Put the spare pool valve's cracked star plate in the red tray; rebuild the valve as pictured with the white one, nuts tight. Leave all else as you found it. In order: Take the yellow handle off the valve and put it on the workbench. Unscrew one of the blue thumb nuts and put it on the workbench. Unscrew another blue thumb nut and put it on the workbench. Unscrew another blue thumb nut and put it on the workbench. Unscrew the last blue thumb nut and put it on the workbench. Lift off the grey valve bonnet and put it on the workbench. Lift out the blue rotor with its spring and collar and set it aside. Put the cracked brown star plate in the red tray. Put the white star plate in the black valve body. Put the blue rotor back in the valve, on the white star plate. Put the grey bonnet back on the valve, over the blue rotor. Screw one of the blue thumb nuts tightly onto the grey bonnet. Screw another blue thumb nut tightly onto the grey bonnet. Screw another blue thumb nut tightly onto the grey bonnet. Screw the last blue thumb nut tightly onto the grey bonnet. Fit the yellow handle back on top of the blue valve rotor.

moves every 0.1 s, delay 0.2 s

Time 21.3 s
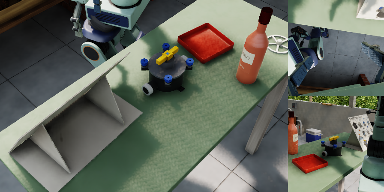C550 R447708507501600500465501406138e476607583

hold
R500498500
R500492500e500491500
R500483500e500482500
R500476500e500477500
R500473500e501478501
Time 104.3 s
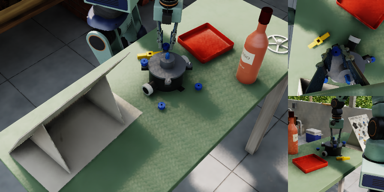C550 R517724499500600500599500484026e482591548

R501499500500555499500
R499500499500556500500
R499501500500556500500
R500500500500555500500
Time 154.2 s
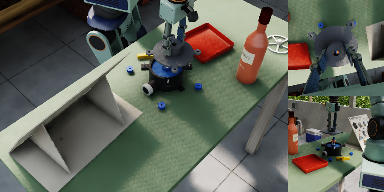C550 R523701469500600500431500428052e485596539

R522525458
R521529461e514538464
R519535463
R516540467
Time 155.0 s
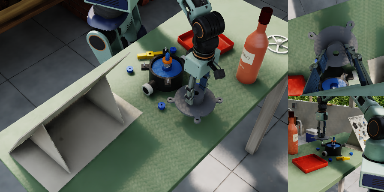C550 R541726436500600501430501429052e500629508

R500520499499500500500
R500511500499500500519
R500504500
hold
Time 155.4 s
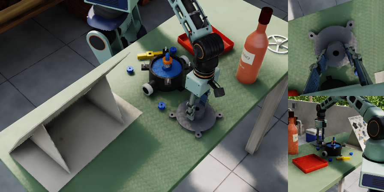C550 R542740433500600500430500429052e502638504

hold
hold
hold
R500494500
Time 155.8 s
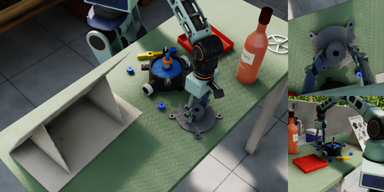C550 R542741433500600500430500429071e502638504

R500486500500500500460
R500476501500500500460
R499469503500500500460
R495462510500500500466
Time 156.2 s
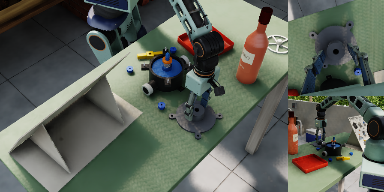C550 R542737433500600500430500429068e502636504

R490458519
R485460529501500500500
R483465534
R480470538
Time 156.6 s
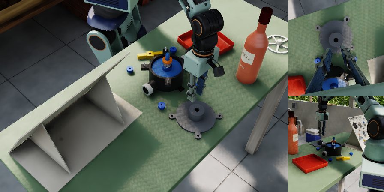C550 R539721439500600499430499429029e499625510

R479474541
R478477543e480466536
R478480545
R477484544
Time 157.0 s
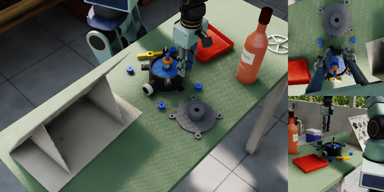C550 R531708456500600499430500429029e492606524

R479488542
R483496534
R489503523
R495509511
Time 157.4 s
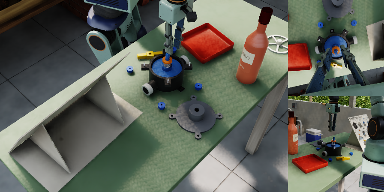C550 R521702474500600499430499429029e484594542

R498511503
R500508500
hold
hold
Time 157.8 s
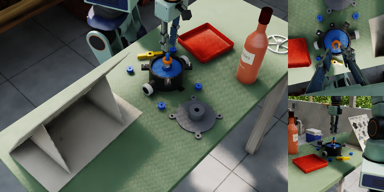C550 R519706478500600500430500429029e483592546

hold
R499505500
R499511500
R499518501
R499523501
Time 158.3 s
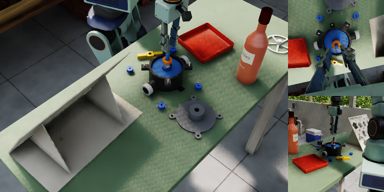C550 R519707478500600500430500429029e483592545

R499521501
R499513500
R500506500
hold
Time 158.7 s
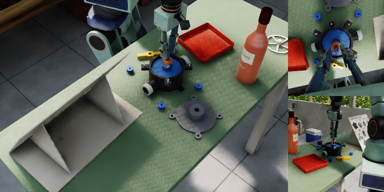C550 R518715479500600500430500429029e484594541

R500500500
R500500500500500500471
hold
R500500500
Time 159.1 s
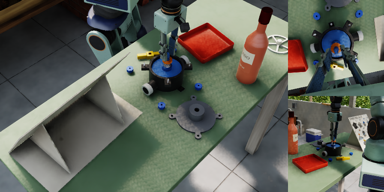C550 R518717479500600500430500429029e484595540

hold
hold
hold
hold
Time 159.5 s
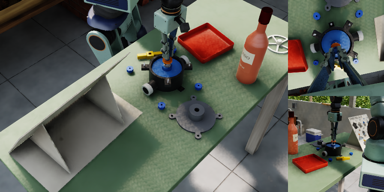C550 R518717479500600500430500429010e484595540

hold
R500494500
R500487500
R500479500
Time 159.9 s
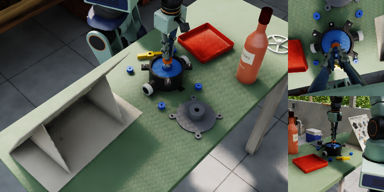C550 R518717479500600500430500429009e484595540

R500475500
R501474500
R504476500
R515480499
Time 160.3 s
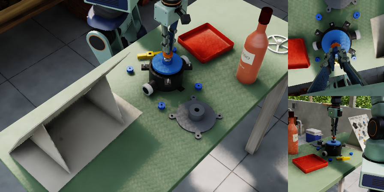C550 R518708479500600500430500429009e483593544

R529486499
R543492498
R551497498e516510483
R554503498
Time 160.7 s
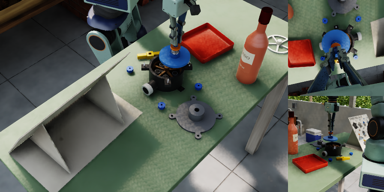C550 R527700479500600500430500429009e485592546

R553508498
R552513499
R549517499
R539524498
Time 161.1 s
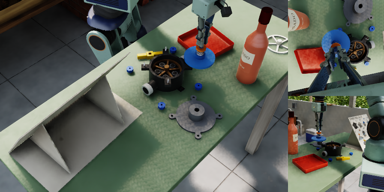C550 R550702478499600501430500428009e494597538

R526530498
R513536500
R504539500
R500536500
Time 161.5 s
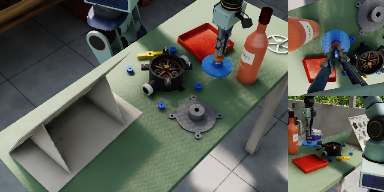C550 R565713478499600500430500429009e505606531

R498530500
R499519500
R500510501500500500520
R500504501
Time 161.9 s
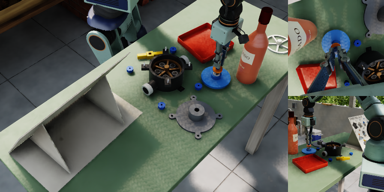C550 R565728478499600500430500429009e509611526

hold
hold
hold
hold
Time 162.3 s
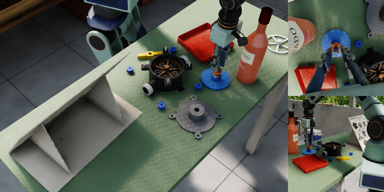C550 R565730478500600500430500429029e509612526

R500494500
R500487500500500500506
R498481500e491492504
R495478500
R482480500500500500500
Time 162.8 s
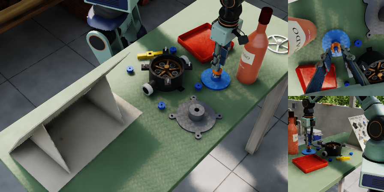C550 R565727478500600500430500429032e509611527

R469483501
R457487501
R450490501
R447493502
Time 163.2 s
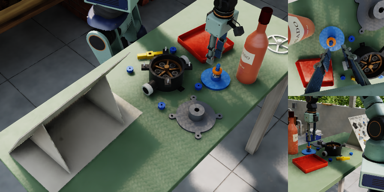C550 R558719478500600500430500428035e502605530

R447495502
R448499502
R451502502
R462506502
